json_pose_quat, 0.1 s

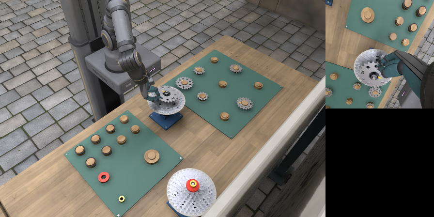R 429 -67 165, 37 78 -51, -23 -45 -86, 0, tips 16 54 94, 17 59 105, 4 61 106. Base. Camera 915 -550 892, -45 46 -77, 70 71 1
{"arm": {"position": [0.429, -0.067, 0.165], "rotation": [0.484, -0.846, 0.198, -0.107], "gripper": 0.000, "thumb": [0.016, 0.054, 0.094], "index": [0.017, 0.059, 0.105], "middle": [0.004, 0.061, 0.106]}, "base": [0.000, 0.000, 0.000]}

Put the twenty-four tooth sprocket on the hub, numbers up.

{"arm": {"position": [0.428, -0.070, 0.161], "rotation": [0.515, -0.827, 0.200, -0.103], "thumb": [0.016, 0.059, 0.091], "index": [0.017, 0.050, 0.103], "middle": [0.004, 0.058, 0.105]}}
